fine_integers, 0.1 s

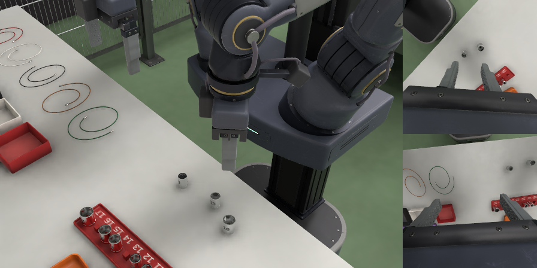R 443 -43 233, 0 0 -100, 0 100 0, 110. L 409 214 158, -1 0 -100, 74 68 0, 42. Camera 757 546 626, -49 -56 -67, -75 66 -1
44347,-4318,23301,9,-31397,23,11000,40922,21360,15787,-12605,-28667,1,4180

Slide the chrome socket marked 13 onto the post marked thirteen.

44337,-4300,23304,7,-31406,12,11000,41154,19149,10016,-16745,-26555,34,4180
